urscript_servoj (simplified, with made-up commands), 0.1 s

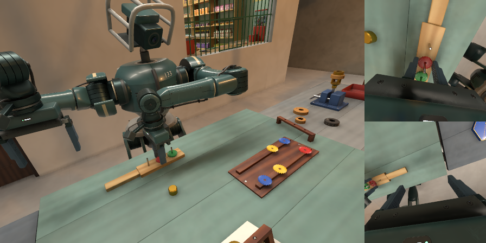R joints 121 75 -91 111 -71 113 -140, 358 -360 166, 1 0 -100, 0 -100 0, 110. L joints 97 1 -90 96 -83 90 13, 347 -87 27, 0 1 -100, -99 -13 0, 35. Torso joints 261. Base. Camera 833 -189 415, -82 33 -47, 42 90 -10
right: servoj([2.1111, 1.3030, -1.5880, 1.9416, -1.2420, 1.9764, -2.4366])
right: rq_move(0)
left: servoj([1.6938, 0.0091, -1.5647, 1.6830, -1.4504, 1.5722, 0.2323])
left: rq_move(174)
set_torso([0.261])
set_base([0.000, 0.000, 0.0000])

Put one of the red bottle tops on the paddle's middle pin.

left: rq_move(143)
